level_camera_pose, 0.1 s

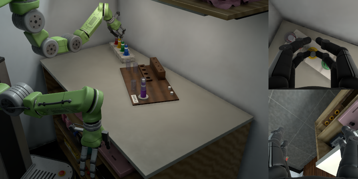R -144 716 723, 0 100 0, 28 0 96, 126, tips 18 -74 147, 18 74 147, -18 74 147, -18 -74 147. L -100 627 1806, 37 79 49, 80 0 -60, 9, tips 18 12 146, 18 -12 147, -18 -13 145, -18 12 145. Base. Camera 1556, 0 51 86, 100 1 0
R464679431500600500528500596126t500500500i500500500m500500500r500500500 L475657702537579549580500440009t500500500i500500500m500500500r500500500 B500500500

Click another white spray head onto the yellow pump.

L475657702536580548580500440009i500500499m500519492r500480491
